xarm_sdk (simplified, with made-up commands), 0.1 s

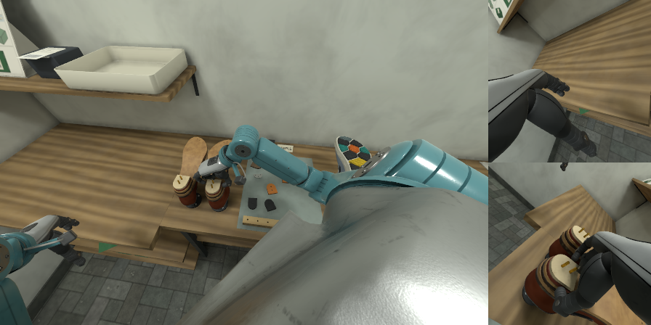R 406 -183 154, -1 1 -100, 78 63 0, 37, tips 15 11 113, 15 83 113, 6 43 74. L 482 183 187, 0 0 -100, -100 0 0, 96, tips 15 12 123, 21 -106 124, 4 -106 125. Base. Head -42 49. Camera 109 -52 628, 48 -44 -76, -67 -74 0
right.set_servo_cartesian([405.6, -183.1, 154.2, 179.9, -0.8, 129.0])
right.set_gripper_position(326)
right.move_thumb(15.0, 11.1, 112.7)
right.move_index(15.0, 82.6, 113.5)
right.move_middle(6.1, 43.1, 73.8)
left.set_servo_cartesian([482.3, 183.5, 186.6, 180.0, 0.0, -90.0])
left.set_gripper_position(850)
left.move_thumb(15.1, 12.0, 123.1)
left.move_index(21.2, -105.7, 124.2)
left.move_middle(4.1, -106.2, 125.3)
base.move(0.0, 0.0, 0.0)
head.move(-42.4, 49.2)

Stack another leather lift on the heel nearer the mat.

right.set_servo_cartesian([405.6, -183.2, 167.2, 180.0, -0.8, 129.0])
right.set_gripper_position(327)
right.move_thumb(15.5, 11.5, 113.2)
right.move_index(15.7, 83.0, 114.3)
right.move_middle(6.1, 44.2, 76.1)
head.move(-42.2, 49.2)
